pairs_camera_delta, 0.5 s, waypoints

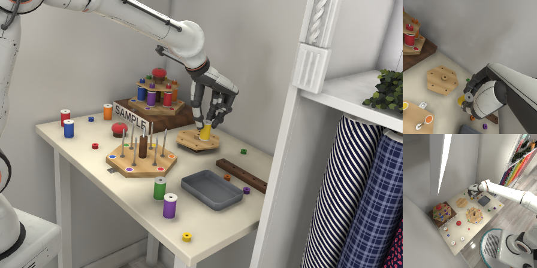R 17 -36 1180, -10 91 41, 73 -22 65, 22, tips 22 42 176, 34 84 178, 9 86 178, -14 60 80, -31 59 72. Camera 587, 12 -91 -41

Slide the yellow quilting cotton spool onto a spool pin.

position x=-158 y=-79 z=-4 rotation rx=-0.3 ry=-0.8 rz=+0.3 grip=-15 thumb thumb_x=+1 thumb_y=+15 thumb_z=-4 index index_x=-1 index_y=-7 index_z=-2 middle middle_x=+0 middle_y=-8 middle_z=-3 ring ring_x=+0 ring_y=+1 ring_z=+0 little little_x=+1 little_y=+0 little_z=+0
